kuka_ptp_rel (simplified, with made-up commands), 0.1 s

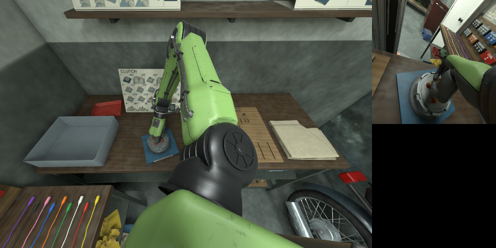R joints -63 123 99 36 41, 354 -342 95, 0 -1 -100, -2 100 -1, 0, tips 17 36 106, 19 56 108, 6 44 64, -10 42 57. Torso joints 796. Base. Head -66 52. Camera 80 -69 694, 25 -56 -79, -91 -41 0

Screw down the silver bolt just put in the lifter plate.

SET_thumb({thumb_x 0.4, thumb_y -3.4, thumb_z 0.5})
SET_index({index_x 0.4, index_y 5.2, index_z 1.4})
SET_middle({middle_x 0.0, middle_y 0.0, middle_z 1.6})
SET_ring({ring_x 0.0, ring_y -0.5, ring_z 1.6})
